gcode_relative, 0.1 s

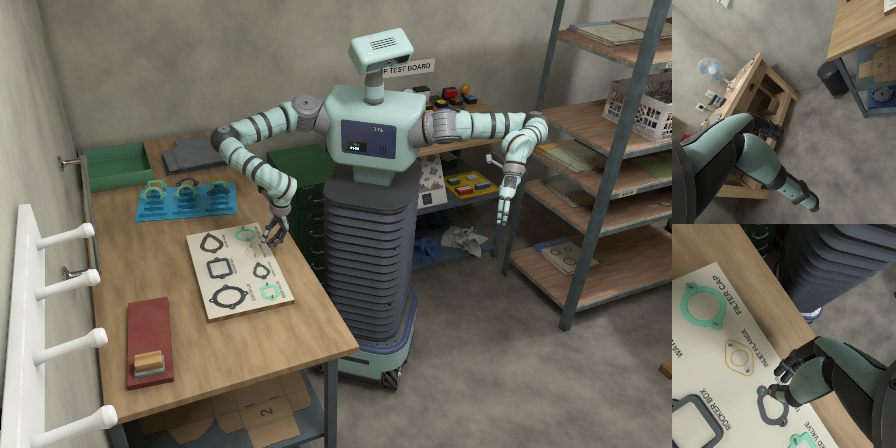R 475 -228 87, 47 -50 -73, -57 47 -68, 12, tips 12 27 104, 18 52 105, 3 52 105. L 322 459 223, 0 0 -100, -100 0 0, 81, tips 13 10 103, 18 -89 104, 3 -89 105. Base. Camera 1857 388 1126, -81 -23 -54, -28 96 1

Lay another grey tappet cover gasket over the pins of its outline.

T1 G91 G1 X-15.9 Y-15.7 Z0.8 A0.8 B2.4 C3.1 S12.1
